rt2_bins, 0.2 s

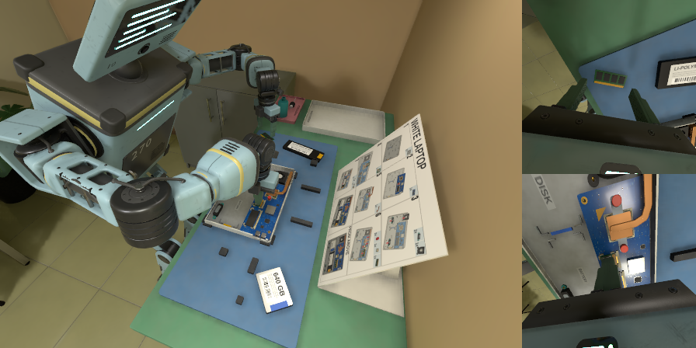R 495 -28 34, 1 1 -100, 100 1 1, 0. L 397 327 52, 0 0 -100, 83 -55 1, 76. Base. Camera 667 -494 646, -24 67 -71, 94 34 1

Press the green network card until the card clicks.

0 128 128 127 128 128 128 255 128 128 128 128 128 128 78 128 128 128
